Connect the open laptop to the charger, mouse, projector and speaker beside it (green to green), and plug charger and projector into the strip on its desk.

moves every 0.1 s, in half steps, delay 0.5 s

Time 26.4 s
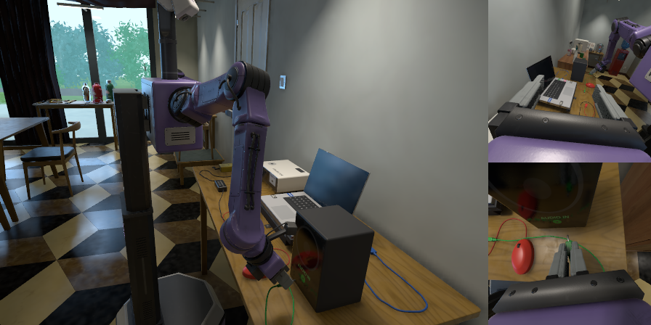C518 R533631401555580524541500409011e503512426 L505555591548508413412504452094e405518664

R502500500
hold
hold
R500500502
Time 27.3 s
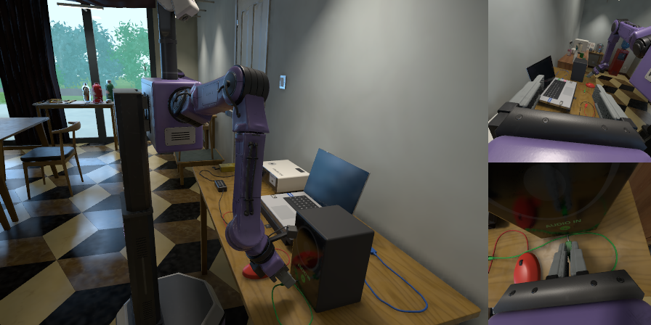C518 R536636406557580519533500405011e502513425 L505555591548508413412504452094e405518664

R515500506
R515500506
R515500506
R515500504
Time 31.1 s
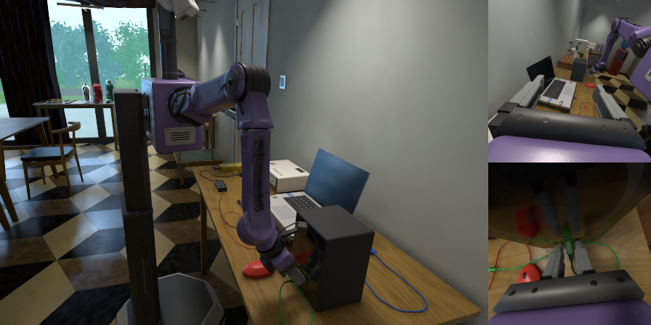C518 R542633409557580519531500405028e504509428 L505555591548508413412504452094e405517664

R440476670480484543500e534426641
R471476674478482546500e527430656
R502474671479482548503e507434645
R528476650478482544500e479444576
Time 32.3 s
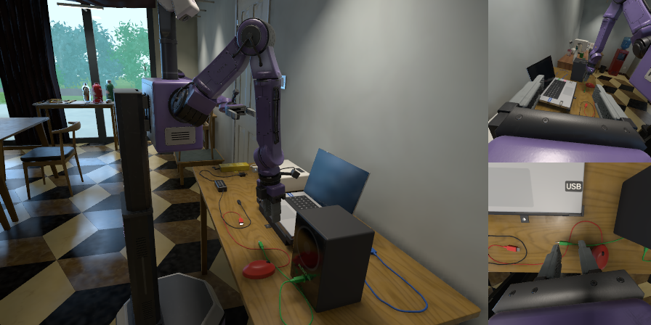C518 R530619462510599502549497413035e508483459 L505555592548508413412504452094e405518664

R657528465516382496504
R657538437520390501500
R650546418523404503500 L502500498
R631552402527424506500
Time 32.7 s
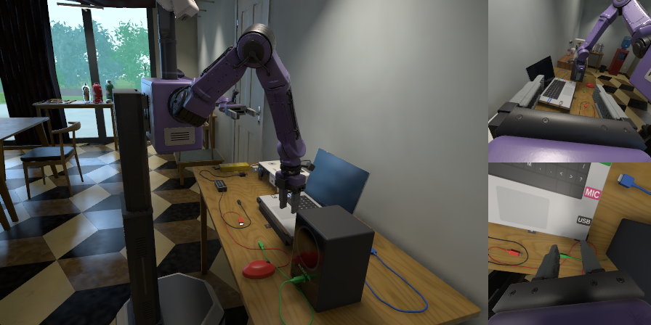C518 R549617474504600496575495434041e512493449 L505555592548508413412504452094e405518664

R608556394529442506500
R576558398531462506500
R550560412529478504500
R528552439520488501500
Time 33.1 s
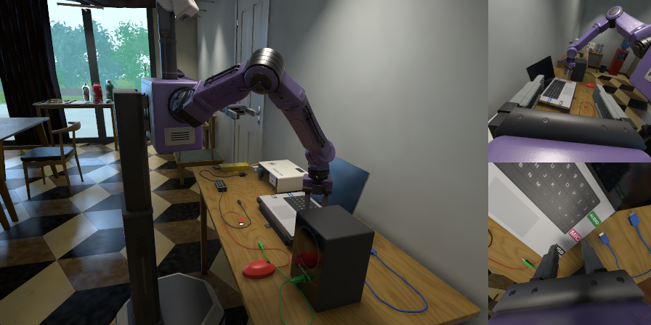C518 R570620472504600505598497481045e515507441 L505554591548508413412504452094e405518664

R514542468
R505528489
R502516498
R500508500
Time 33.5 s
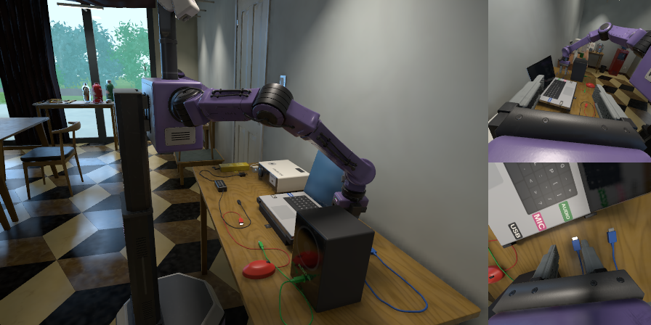C518 R589629456495598521598502518045e523532443 L505555591548508413412504452094e405518664

hold
hold
R500502500
hold
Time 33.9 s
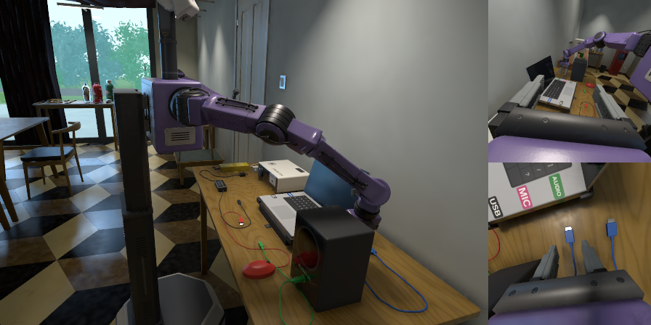C518 R592635450493596527598501521045e524539446 L505555591548508413412504452094e405518664

hold
R497514508
R496528515
R495550523498502498500
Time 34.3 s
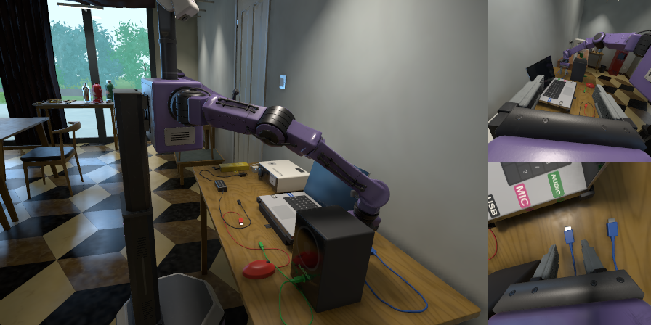C518 R592636450494596527598500521045e524540446 L505555591548508413412504452094e405518664

R496564525
R495562521
R496550513498500498490
R497530505
hold
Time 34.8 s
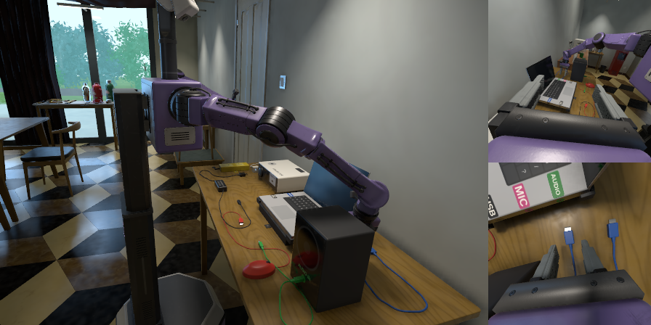C518 R592638451494596527598501521045e525542447 L505555591548508413412504452094e405518664

R500506500
R500502500500500500494
hold
R500502500500500500471
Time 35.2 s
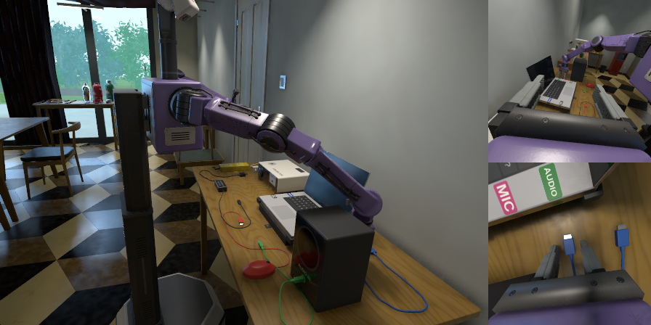C518 R591647454494596526598500521035e525547450 L505555591548508413412504452094e405518664

hold
hold
hold
R500500500
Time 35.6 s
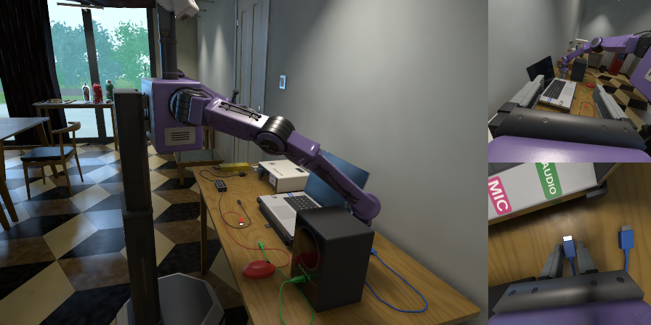C518 R591648454495597525598500521029e525547450 L505555591548508413412504452094e405518664

R500490500
R502472500
R504440499504506499500
R508406499506512501500e489426465
R514368498514522502500
R522338497521530503500
